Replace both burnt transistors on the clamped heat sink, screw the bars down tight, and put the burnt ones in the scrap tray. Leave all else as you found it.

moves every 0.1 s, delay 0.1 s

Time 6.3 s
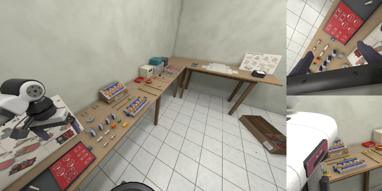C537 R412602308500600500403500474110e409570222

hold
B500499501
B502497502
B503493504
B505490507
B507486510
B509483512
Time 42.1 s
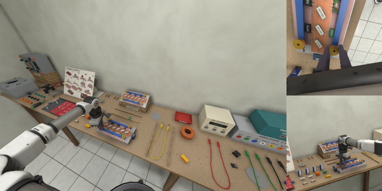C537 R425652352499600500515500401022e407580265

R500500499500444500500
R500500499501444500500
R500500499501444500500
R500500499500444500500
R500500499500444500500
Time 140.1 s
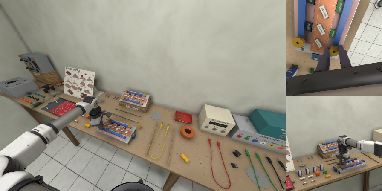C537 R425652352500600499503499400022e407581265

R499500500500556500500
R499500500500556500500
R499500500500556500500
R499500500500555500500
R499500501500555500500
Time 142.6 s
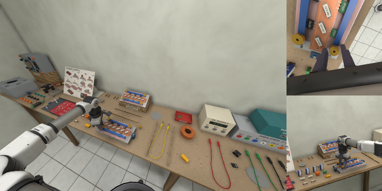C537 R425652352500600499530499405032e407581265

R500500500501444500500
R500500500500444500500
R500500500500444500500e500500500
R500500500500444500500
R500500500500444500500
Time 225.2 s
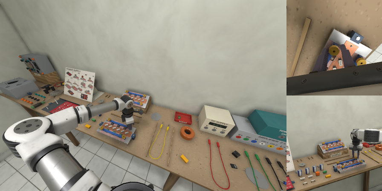C537 R475653355500600499524500403032e418572289

R500500500500534500500
hold
hold
R500500500500500500468
hold
hold
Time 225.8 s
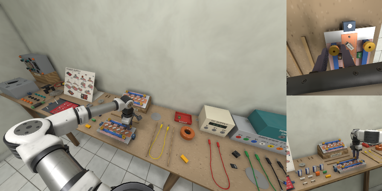C537 R475653355500600500474500403032e417573289

hold
hold
hold
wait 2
R500500499500478500500
R500500499500456500500
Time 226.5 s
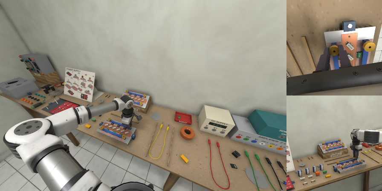C537 R475653355500600500475500403022e417573289

R500499499500445500500
R500499500500444500500
R500499500500444500500e500499500
R500499500500444500500
R500499500500444500500
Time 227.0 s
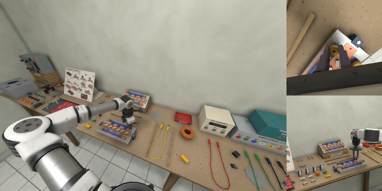C537 R475653355500600500558500418022e418571289

R500499500500444500500
R500498500500444500500
R500498500500444500500
R500498500500444500500
R500498500500444500500
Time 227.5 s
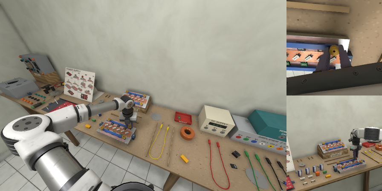C537 R475653355500600499600500503022e418568289

R500498500500444500500
R500498500500444500500
R500498500500444500500
R500497500500444500500
R500497500500444500500
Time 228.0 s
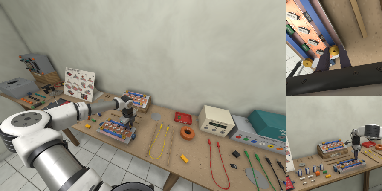C537 R475653355501600500553500585022e420564290

R500497500500444500500e503492500
R500497500500444500500
R500497500500447500500
R500498499500466500500
R500500499500486500500
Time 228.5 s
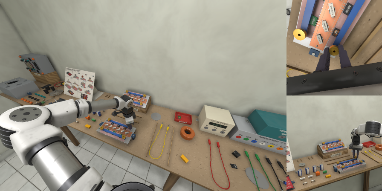C537 R475652355500600501460500592022e422559290

hold
hold
R502488501500513500500
R507478502500526500500
R518477506500541500500
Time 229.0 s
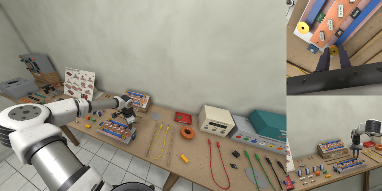C537 R475650355500600501454500589022e422558290

R529485510500551500500
R536496513500556500500
R535506512500557501500
R526519509500558500500
R515531505500558500500
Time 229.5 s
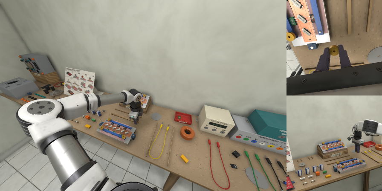C537 R488645360500600500537500593022e427561299

R506538502500557500500
R502538501501553500500
R500529500501534499500
R500519499500514500500
R500509500500502500500
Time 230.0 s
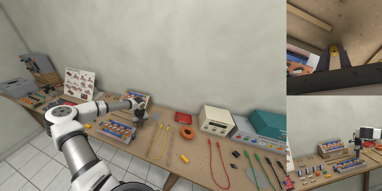C537 R493662361500600500596500529022e428574304

hold
hold
R500501500500500500512
hold
hold
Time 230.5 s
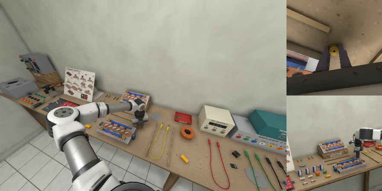C537 R493664361500600500596500527023e429575305

hold
hold
hold
R500484500500508500500
R499467500500517500500
R497454500500527500500
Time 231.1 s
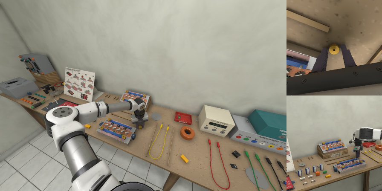C537 R493660361500600500598500520034e428574305

R492453501500533500500
R477462504500536500500
R462474507500536500500
R452487509500536500500
R449495509500536500500
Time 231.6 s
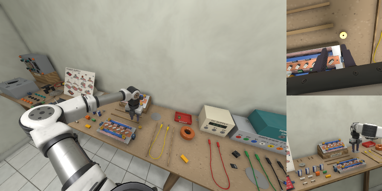C537 R482641363500600500593500463034e424566297

R448499509500537501500
R448500509500537501500
R448500510500537500500
R448501510500536500500
R448501510500537501500
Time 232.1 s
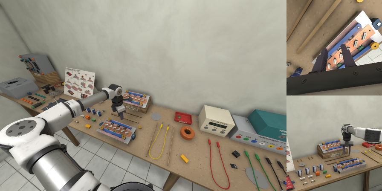C537 R455641368501600500552499414034e417570288

R450504509500536501500
R456511507500530501500
R465517506500522500500
R481514504500513500500
hold
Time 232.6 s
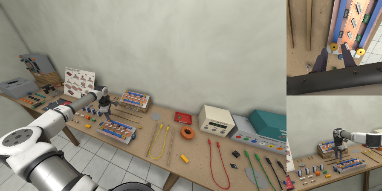C537 R433646371500600499504499400034e414576284

hold
hold
R500510500
R500519499
R501520499
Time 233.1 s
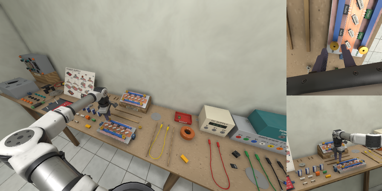C537 R433649372500600500502500400034e414577284

R501514500
hold
R500503500
hold
R500500500500500500466
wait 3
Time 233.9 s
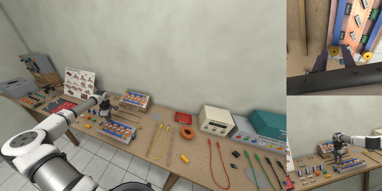C537 R433654371500600500502500400034e414580285

hold
hold
hold
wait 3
R500500500500477500500
R500500500500454500500
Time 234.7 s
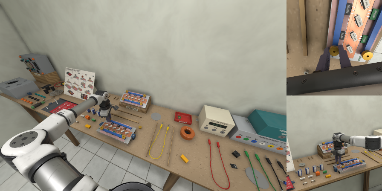C537 R433654371500600500502500400022e414580284

R500500499500442500500
R500500499500441500500
R500500499500440500500e500499500
R500500499500440500500
R500500499500441500500
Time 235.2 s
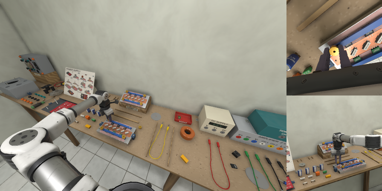C537 R433654372500600500581500441022e414579285

R500500499500441500500
R500500499500441499500
R501500499500441499500
R501500499500441500500
R501500499500440500500
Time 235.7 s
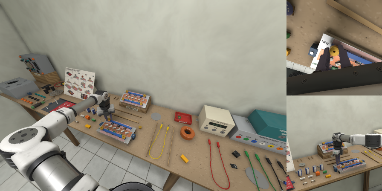C537 R433653372500600500592500540022e415577285

R501500499500440499500
R501500499500441499500
R501500499500441500500e500497499
R501500499500441500500
R501500500501441500500
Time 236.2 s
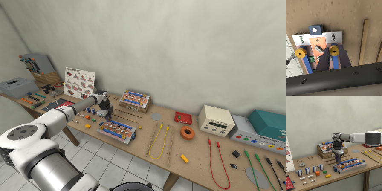C537 R432654371500600500512500599022e415574285

R501500500501441500500
R501500500501441500500
R501500500501444500510
R501500500501464500500
R501500500500485500500
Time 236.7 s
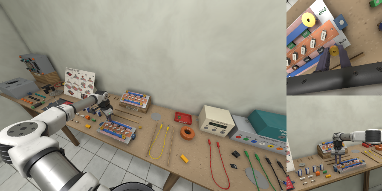C537 R433654371500600500421500562022e416571286

hold
hold
hold
hold
hold
R500500500500522500500
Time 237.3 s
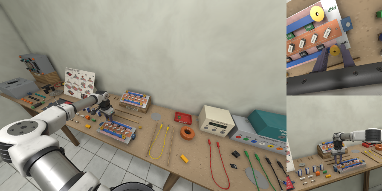C537 R433654371500600500414500551032e416570286

R500500500500544500500
R500500500500555500500
R500500500500555500500
R500500500500556500500
R500500500500556500500
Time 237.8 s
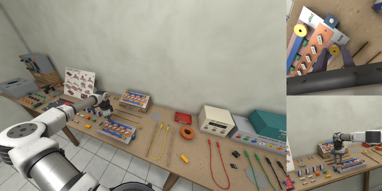C537 R433654371500600500465500594032e415572286

R499500500500556500500
R499500500500556500500
R500500500500556500500
R500500500500556500500
R500500500500556500500
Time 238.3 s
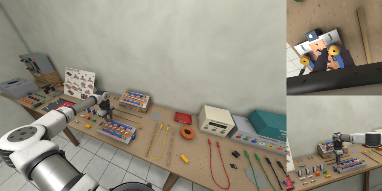C537 R433654371500600500559500581032e415575285

R500500500500555500500
R500500500500555500500
R500500500500556500500
R500501500500556500500
R500501500500556500500
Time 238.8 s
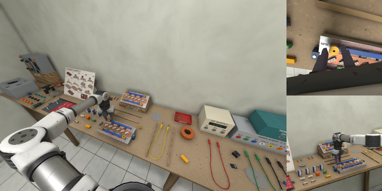C537 R433654371500600500600500497032e414578285

R500500500500556500500
R500499500500556500500
R500500500500556500500
R500500500500556500500
R500500500500556500500
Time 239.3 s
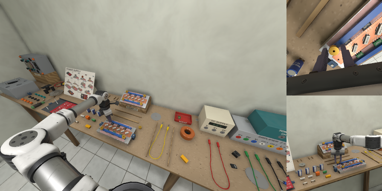C537 R433654371500600500552500415032e414580285

R500500500500556500500
R500500500500556500500
R500500500500555500500
R500500500500555501500
R500500500500556501500
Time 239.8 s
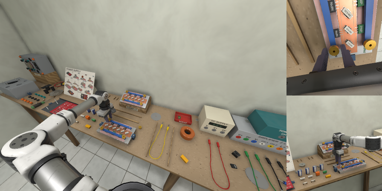C537 R433654371500600500458500409032e414581284

R500500500500556500500
R500500500500552500500
R500500500500534500500
R500500500500514500500
hold
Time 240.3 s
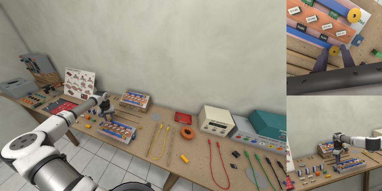C537 R433654371500600500404500473032e413582284

R500500501500500500468
hold
hold
hold
hold
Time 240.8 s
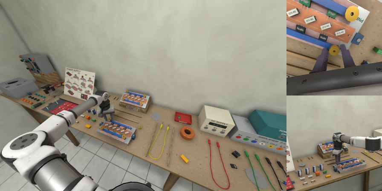C537 R433654372500600500403500476032e414582284

hold
hold
hold
R500500500500478500500
R500500499500456500500
R500500499500445500500
